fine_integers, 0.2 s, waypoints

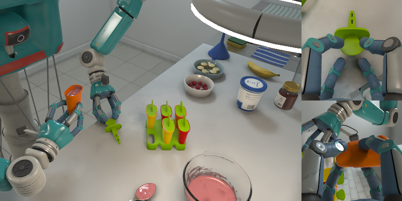R 422 -38 139, -33 93 14, 71 15 68, 29, tips 0 -17 122, 22 0 123, 0 25 123, -18 0 122. L 438 90 30, 67 -38 -64, 5 -84 54, 33, tips 0 24 123, 24 0 123, 0 -23 123, -24 0 123. Camera 889 -396 602, -42 68 -60, 82 56 7
42176,-3802,13903,-3849,-16057,-15953,2878,0,-1719,12238,2174,0,12281,0,2499,12325,-1838,0,12246,43809,8973,2995,24336,3349,9193,3315,0,2383,12255,2372,0,12250,0,-2272,12269,-2401,0,12255

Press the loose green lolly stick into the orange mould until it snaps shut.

42164,-3812,13918,-3846,-16056,-15955,1378,0,-184,11372,-326,200,10981,100,-197,11021,362,200,10946,44572,8541,2527,24338,3341,9186,2874,0,2208,12312,2186,0,12306,0,-2028,12316,-2156,0,12303
